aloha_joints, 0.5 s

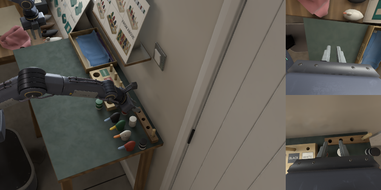R joints 19 42 1 70 -16 24 -8, 693 -414 98, 64 -6 -77, -10 -99 0, 34. L joints -6 21 6 102 -27 58 -70, 458 180 131, 9 -1 -100, 99 -9 9, 18. Torso joints 446. Base. Camera 93 -1202 1362, 40 50 -76, 85 -52 11
[-0.107, 0.375, 0.104, 1.787, -0.465, 1.010, -1.223, 0.16, 0.325, 0.726, 0.011, 1.222, -0.276, 0.415, -0.139, 0.31, 0.446, 0.000, 0.000, 0.000]

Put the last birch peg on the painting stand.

[-0.107, 0.375, 0.103, 1.786, -0.465, 1.011, -1.222, 0.16, 0.602, 0.817, 0.202, 0.963, -0.190, 0.576, -0.434, 0.31, 0.446, 0.000, 0.000, 0.000]
